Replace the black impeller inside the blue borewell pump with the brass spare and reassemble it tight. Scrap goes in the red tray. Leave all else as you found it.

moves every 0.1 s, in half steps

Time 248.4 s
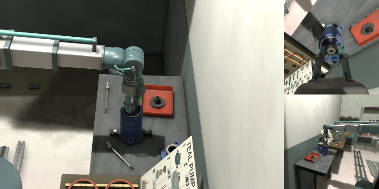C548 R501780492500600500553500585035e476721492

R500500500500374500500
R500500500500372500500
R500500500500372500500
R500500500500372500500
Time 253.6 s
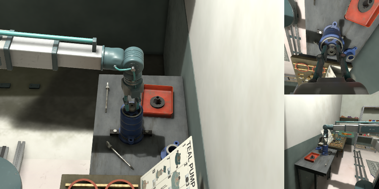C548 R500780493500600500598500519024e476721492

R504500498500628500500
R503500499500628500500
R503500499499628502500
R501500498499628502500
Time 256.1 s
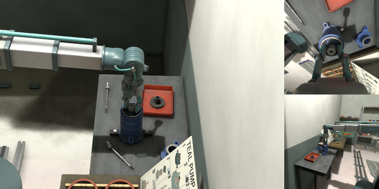C548 R501780492500600500595500468034e476721492

R500500500500368500500
R500500500500368500500
R500500500500368500500
R500500500500368500500
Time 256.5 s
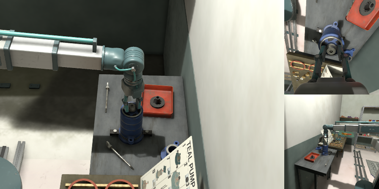C548 R501780492500600500589500546034e476721492

R500500500500368500500
R500500500500368500500
R500500500500368500500
R500500500500370500500
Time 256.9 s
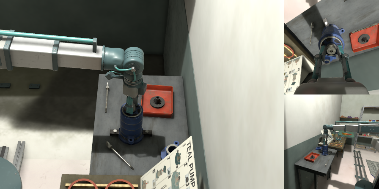C548 R501780492500600500528500596034e476721492

R500500500500370500500
R500500500500368500500
R500500500500368500500
R500500500500368500500
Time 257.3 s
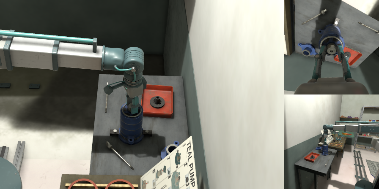C548 R501780492500600500450500587034e476721492

R500500500500368500500
R500500500500370500500
R500500500500384500500
R500500500500404500500
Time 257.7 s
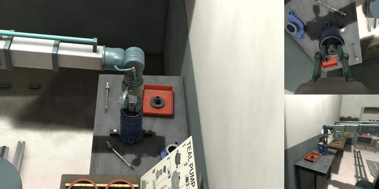C548 R501780492500600500404500526034e476721492

R500500500501440498500
R500500500501470498500
hold
R500500500500498500466
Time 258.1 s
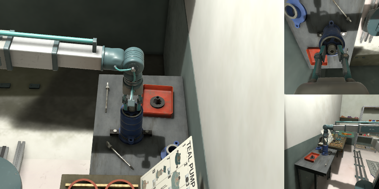C548 R501780492500600501400500499034e476721492

hold
hold
hold
hold
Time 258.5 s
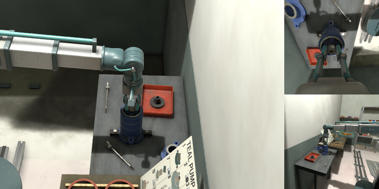C548 R501780492500600500400500499025e476721492

hold
R503500499498506499500
R503500499498528499500
R503500499500554500500
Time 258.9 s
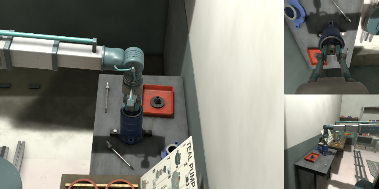C548 R501780492500600500400500504024e476721492

R503500499500584500500
R503500499500606500500
R503500499500618500500
R503500499500622500500
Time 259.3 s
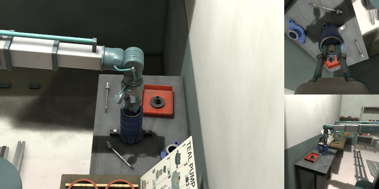C548 R501780492500600500418500557024e476721492

R503500499500624500500
R503500499500624500500
R502500501500612500500
R500500500500592500500
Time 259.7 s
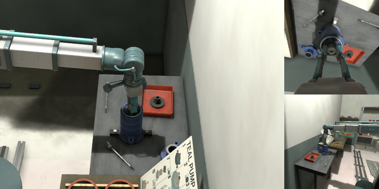C548 R501780492500600500475500597025e476721492

R500500500500560500500
hold
hold
R500500500500504500500
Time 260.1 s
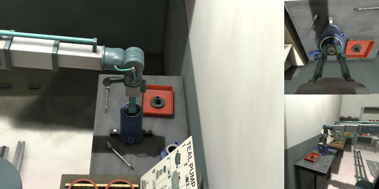C548 R501780492500600500500500600024e476721492

hold
R500500500500506500500
R500500500500528500500
R500500500500554500500
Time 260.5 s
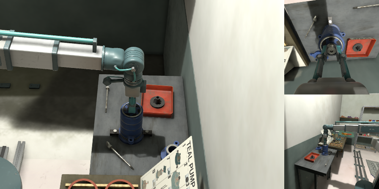C548 R501780492500600500509500600024e476721492

R500500500500572500500
R500500500500572500500
R499500502500554500500
hold
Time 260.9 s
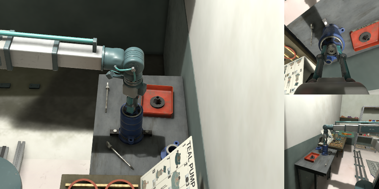C548 R501780492500600500544500590025e476721492

R499500502500512500500
hold
hold
R501500503500502500515
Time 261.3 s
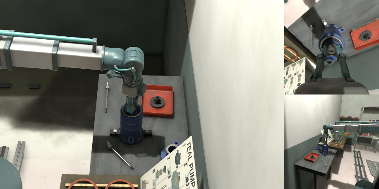C548 R501780492500600500546500589024e476721492

hold
hold
R500500500500502500500
hold
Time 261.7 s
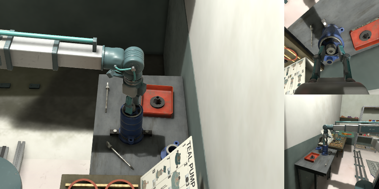C548 R501780493500600500546500589040e476721493

R499490497
R501480498500498500500
R508472498499490502500
R518474497497480501500
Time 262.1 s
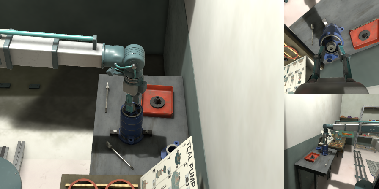C548 R502777492500600499544501590040e476719492

R535484494493460500500
R551494490490440501529
R568502486485420505500
R581506485484408506500
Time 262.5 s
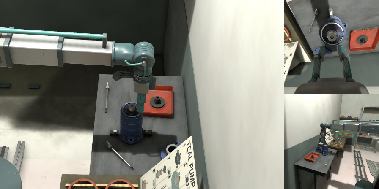C548 R511776490500600493507507600042e484717494

R584512480482400510500
R583518474483398513500
R577532464483398515500
R571546455484398518500
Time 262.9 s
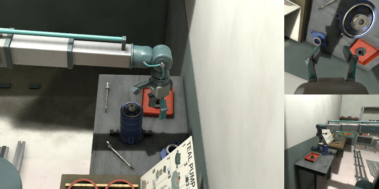C548 R525779485500598482447515584068e499721495

R563562443483398520500
R556572434483398523500
R550576430482402524500
R546576432484410525500
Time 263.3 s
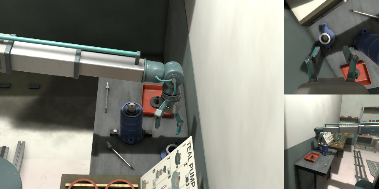C548 R535792474500596472407510536069e510733490

R539568442486424522500
R530558453490440520500
R518542471492460512500
R510532485496478507500
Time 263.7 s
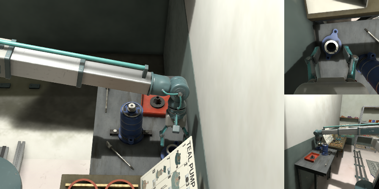C548 R540802466500594466400501502069e516743486

R503518495499490502500
hold
R501504498
hold
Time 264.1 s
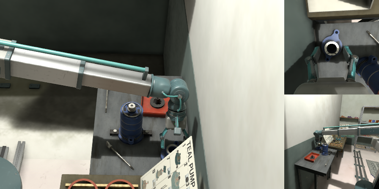C548 R541804465500594466400500499069e516746485

hold
hold
R499506502
R499514502
R500528500
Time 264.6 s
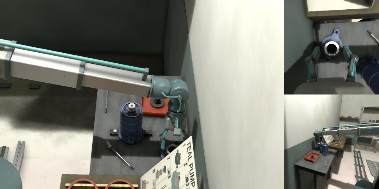C548 R541805466501594466400500499068e516747486

R500536500
R500534500
R502526501
hold
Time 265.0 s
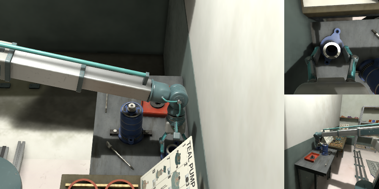C548 R541811466500594466400500499069e516752486

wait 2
R500500500500500500460
R500500500500500500460
R500500500500500500460
hold
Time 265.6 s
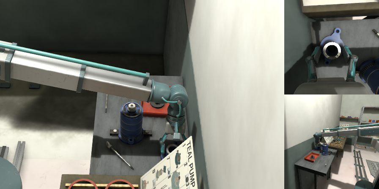C548 R541811466501594466400500499067e516752486

R498500499500500500460
R500500500500500500460
R500500500500500500490
R500500500500500500490
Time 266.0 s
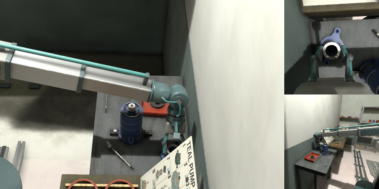C548 R541811466500594466400500499050e516752486

R500494500500500500490
R500482500
R500470500
R500460500
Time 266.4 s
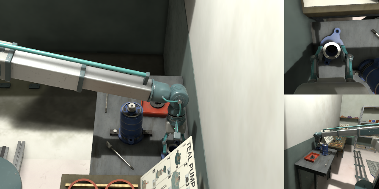C548 R541810465500594466400500499050e516751485

R500466500
R500474500
hold
hold
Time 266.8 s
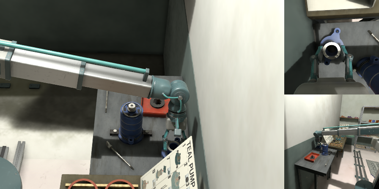C548 R541805465500594466400500499050e516747485

hold
hold
R493488503
R486476503
R472454506500498500500
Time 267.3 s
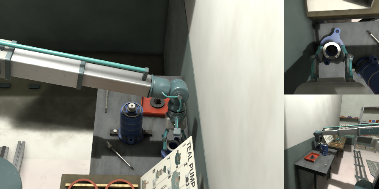C548 R540804466500594466400500499050e515746486

R461436509500496500500
R449416510500496500500
R440402512500494500500
R435394513500494500500
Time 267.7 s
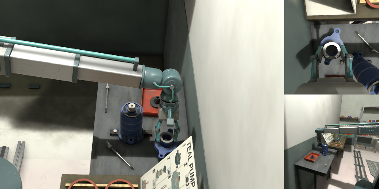C548 R533793467501594466400500497050e507734487

R434392515500494500500
R430396520500492500500
R428402528500488500500
R424414544500482500500
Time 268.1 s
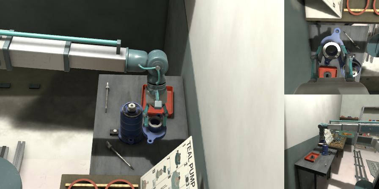C548 R522775470503594467400500493050e493718490

R424432560498478499500
R427456574498474499500
R433474583498472499500
R444490576499474502500
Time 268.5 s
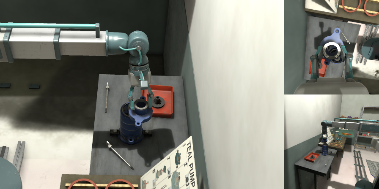C548 R508764481508594467402501479050e477710500

R455498564499478502500
R469506544500486500500
R481508526500492500500
R491506513
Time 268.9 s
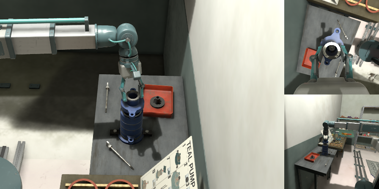C548 R501765492512594468406500467050e469711508

R497500505500498500500
hold
hold
hold
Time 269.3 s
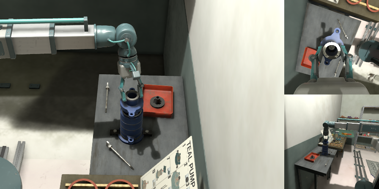C548 R500766492512594468406500466050e469712508

hold
hold
R500506500
R502518501
R502528501
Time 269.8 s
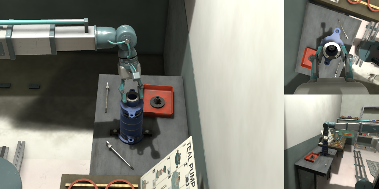C548 R501768492512594468406500466050e469713508

R500530500
R497528501500498500500
R497522501
R499512502
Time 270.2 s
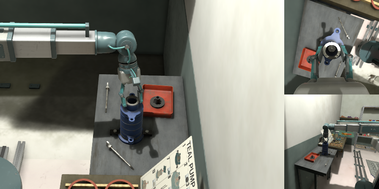C548 R501773492512594468406500465050e469718508

hold
hold
R500502500500500500518
hold
hold
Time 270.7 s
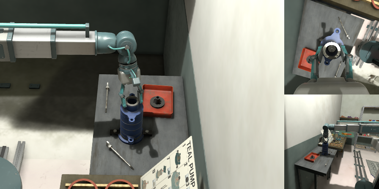C548 R501773493512594468406500465051e469719508

hold
hold
hold
R500498500
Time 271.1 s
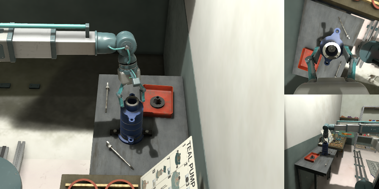C548 R501774493512594468406500465068e469719508

R500488500
R498476499
R489464495498500496500
R476456489494500491500
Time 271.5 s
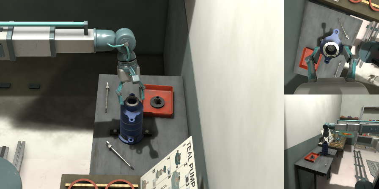C548 R500769492513594467406501465068e468716508

R456460484488496485500
R437474476484492480460
R418498472478486474460
R406520469471480472460
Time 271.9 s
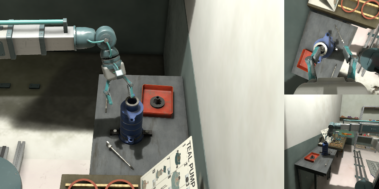C548 R488766488527587459409509459066e452714508

R408548470466476471500
R420568473462474474464
R445594474462472478500
R468610480461472482500
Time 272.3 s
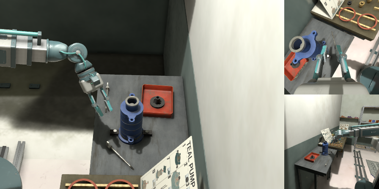C548 R475779483547570446419511443026e426730509

R485620486462474485500
R495618490464478486500
R498606492469482490500
R500588493474486493500
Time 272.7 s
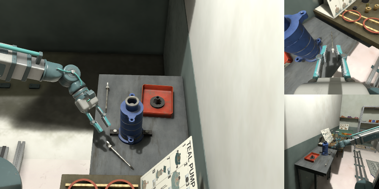C548 R474799481559554440428503431026e419755510

R499564494483492496500
R499542497492496497500
R499522497497498498500
R501510498
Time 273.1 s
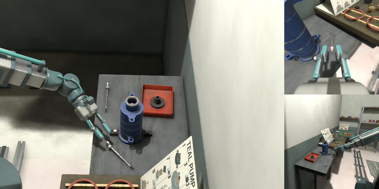C548 R474806480562549439430500429026e417766511

hold
hold
hold
R503510495
R508522491
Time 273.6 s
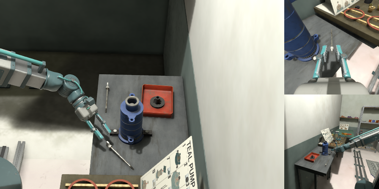C548 R474808480562549439430500429026e418767511

R513542487
R515554488
R511554490
R504544493
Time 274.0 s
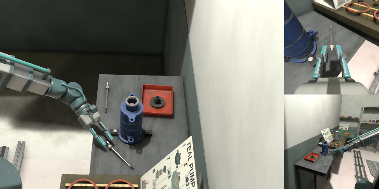C548 R476816478562549439430500429026e420774509

R499524497
R500510500
hold
R500500500500500500474
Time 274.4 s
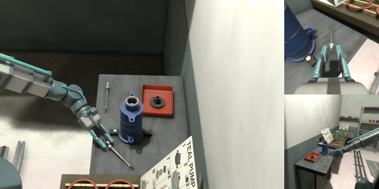C548 R476819478562549439430500429026e421777509

hold
hold
hold
hold
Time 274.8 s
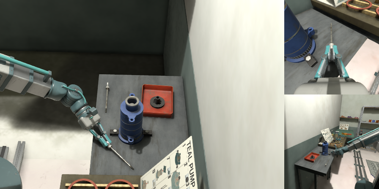C548 R476818478562549439430500429005e421777509

hold
hold
R500494500
R500488500
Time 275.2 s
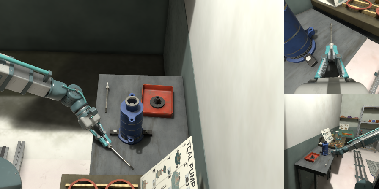C548 R476818478562549439430500429005e421777509

R500474500
R500466500
R500466500
R500474500
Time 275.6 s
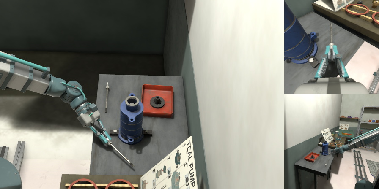C548 R476813478562549439430500429005e420772509

R500486500
hold
hold
hold
R503492499502502504500
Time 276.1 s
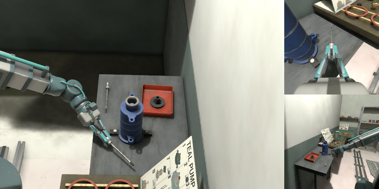C548 R476812478562549439430500429005e420771509

R507480497507502507500
R512460493517502514500
R517442487526502519500
R526420486536502525500
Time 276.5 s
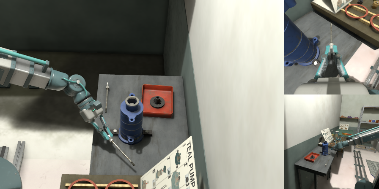C548 R479804476556561444428502430005e424761506

R532402483542502531500
R535390482547504535500
R537386483549504538500
R537382483552504541500
